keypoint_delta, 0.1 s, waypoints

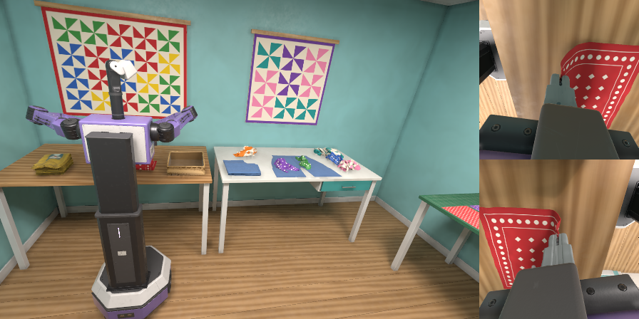R -617 727 1648, -2 100 5, 37 6 -93, 2. L -937 728 1585, 1 100 5, -2 -5 100, 2. Base. Camera 881, 4 39 92, 100 -9 0

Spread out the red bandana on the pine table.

R500500500502501496499500504 L500500498499501497498501506 B514500500
